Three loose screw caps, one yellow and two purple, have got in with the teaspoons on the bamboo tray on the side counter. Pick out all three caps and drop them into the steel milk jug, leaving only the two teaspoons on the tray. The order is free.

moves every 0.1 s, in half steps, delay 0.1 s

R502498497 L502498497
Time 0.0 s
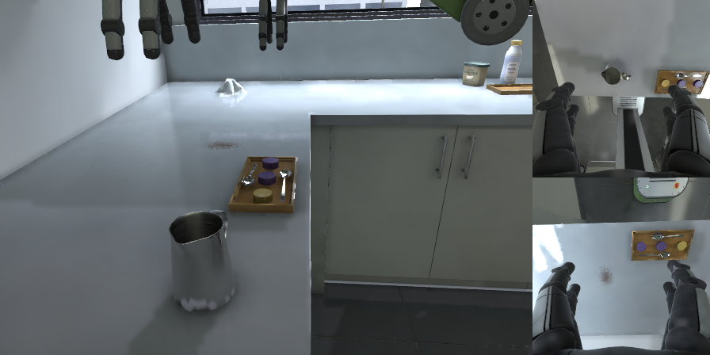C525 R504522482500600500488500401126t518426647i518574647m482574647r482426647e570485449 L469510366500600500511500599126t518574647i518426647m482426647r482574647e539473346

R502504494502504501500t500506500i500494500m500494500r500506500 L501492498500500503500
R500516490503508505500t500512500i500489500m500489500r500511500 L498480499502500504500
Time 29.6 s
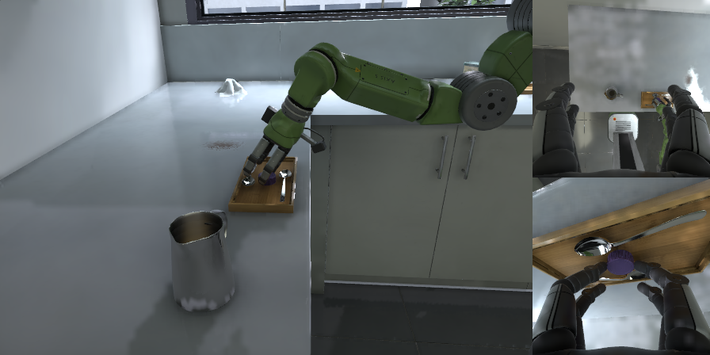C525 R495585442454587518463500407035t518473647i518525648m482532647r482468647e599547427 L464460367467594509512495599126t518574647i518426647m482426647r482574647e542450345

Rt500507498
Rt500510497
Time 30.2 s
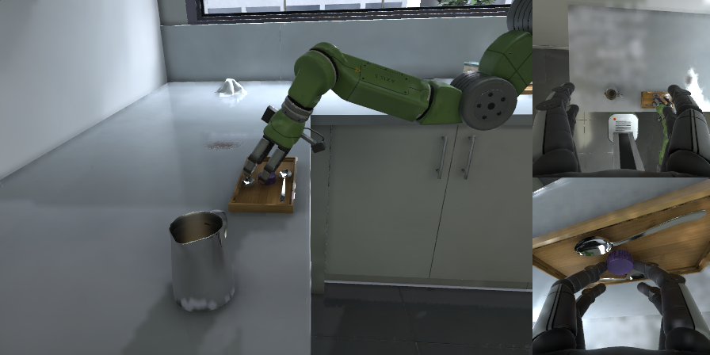C525 R495585442454587518463500407033t518475647i518524649m482532647r482468647e599547427 L464460367467594509512495599126t518574647i518426647m482426647r482574647e542450345

hold
R501482496
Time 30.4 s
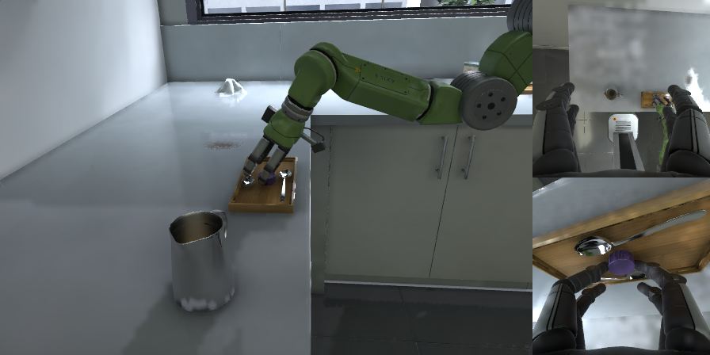C525 R495585442454587518463500407033t518477646i518526649m482532647r482468647e599547427 L464460367467594509512495599126t518574647i518426647m482426647r482574647e542450345

R499462489
R494444472
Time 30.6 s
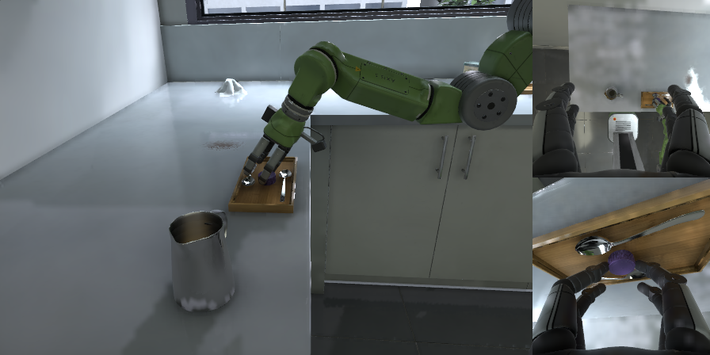C525 R495582441454587518463500407033t518478645i518527649m482532647r482468647e599546427 L464460367467594509512495599126t518574647i518426647m482426647r482574647e542450345

R489436453
R484434434
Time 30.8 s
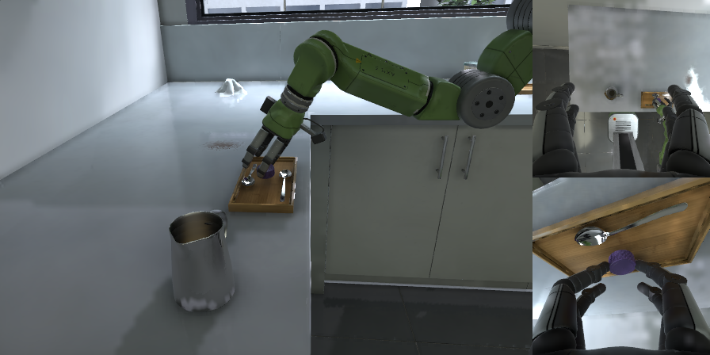C525 R494576437453587518463500407033t518478645i518527649m482532647r482468647e596544426 L464460367467594509512495599126t518574647i518426647m482426647r482574647e542450345

R479440417
R476448407
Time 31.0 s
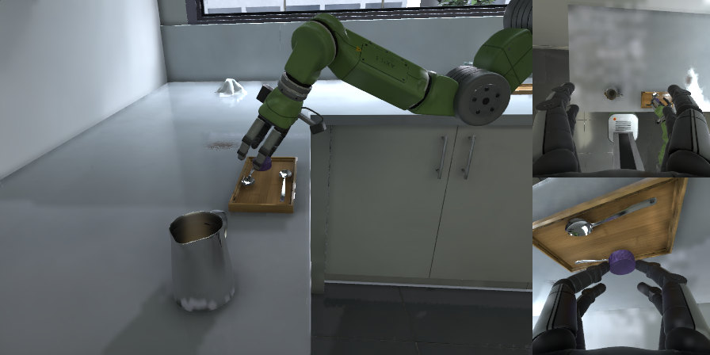C525 R491569429453587519463500407033t518478645i518527649m482532647r482468647e591542424 L464460367467594509512495599126t518574647i518426647m482426647r482574647e542450345

R474456403
R474464401500498500500
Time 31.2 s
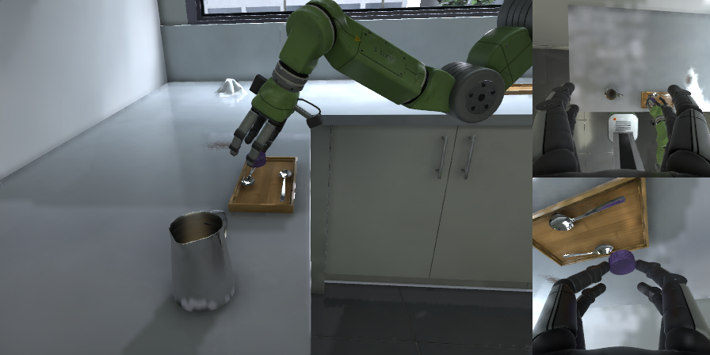C525 R489564419454587519463500407033t518478645i518527649m482532647r482468647e586540420 L464460367467594509512495599126t518574647i518426647m482426647r482574647e542450345

R475468399
R475472399
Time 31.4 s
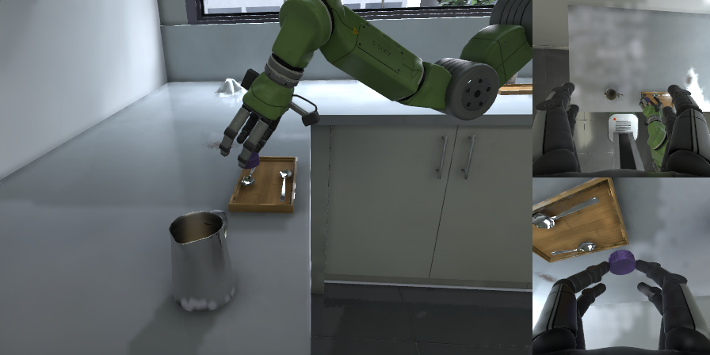C525 R485560408454587519463500407033t518478645i518527649m482532647r482468647e581537415 L464460367467594509512495599126t518574647i518426647m482426647r482574647e542450345

R474476398
R475480396
